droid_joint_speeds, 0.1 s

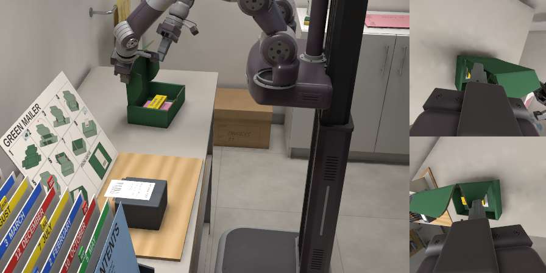R joints 7 10 44 96 68 32 -56, 472 -131 164, 31 45 -84, -10 -86 -50, 0. L joints 2 29 32 76 49 42 -41, 545 89 167, 19 -50 -84, -10 -86 49, 0. Torso joints 764. Base. Camera 101 1743 881, 9 -87 -48, -99 -12 2

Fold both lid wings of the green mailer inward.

[-0.14, 0.08, -0.06, -0.06, 0.00, -0.05, 0.14, 1.00, 0.00, 0.01, 0.00, 0.00, 0.00, 0.00, 0.00, 1.00, 0.000, 0.000, 0.000, 0.00]
